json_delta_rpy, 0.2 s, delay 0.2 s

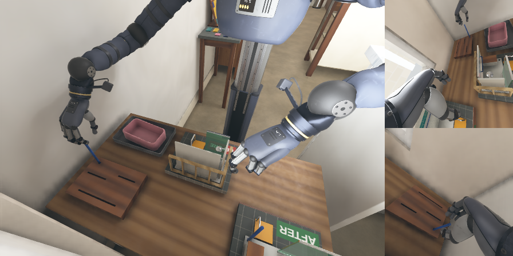R 608 -372 1021, -1 1 -100, 99 13 -1, 31, tips 15 23 124, 21 70 126, 4 70 125, -12 70 122, -27 72 109. L 498 150 1089, 0 0 -100, -68 73 0, 75, tips 15 -2 124, 24 -92 125, 7 -91 126, -10 -41 66, -21 -39 59. Base. Camera 784 135 1487, -60 -33 -73, -47 88 -1

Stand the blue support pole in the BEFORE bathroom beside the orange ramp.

{"right": {"position": {"x": 2.6, "y": -4.4, "z": -3.1}}}
